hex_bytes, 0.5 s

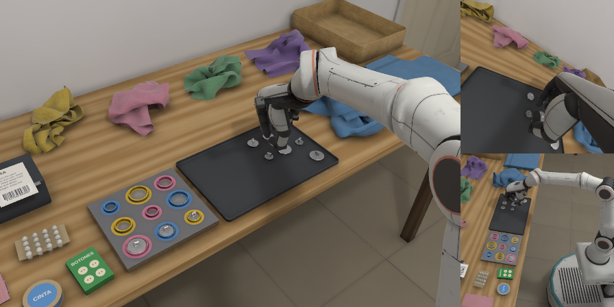R 110 680 840, -1 100 -2, -32 1 95, 2, tips 25 50 155, 25 84 157, 9 62 105, -14 57 93, -30 56 84. Camera 1529, 1 65 76, 100 -2 0

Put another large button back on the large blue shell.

57F9208978118028AEFB5800800800800800800800800800800800800800800800
